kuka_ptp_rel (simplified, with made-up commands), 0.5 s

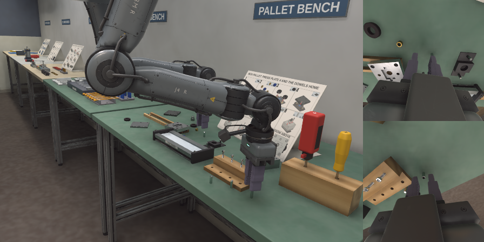R joints -26 -12 20 111 8 -82 -7, 240 -333 45, 0 0 -100, -40 -92 0, 22. L joints 5 -2 -17 81 -1 -86 11, 440 119 50, 0 -1 -100, -11 -99 1, 26. Torso joints 624. Base. Camera -308 -756 408, 56 77 -29, 81 -58 4

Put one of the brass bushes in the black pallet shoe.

R: PTP_REL {A1 0.01, A2 0.00, A3 0.05, A4 0.01, A5 -0.02, A6 -0.01, A7 -0.03}
L: PTP_REL {A1 2.12, A2 0.85, A3 7.48, A4 -4.42, A5 -4.22, A6 2.15, A7 -6.02}
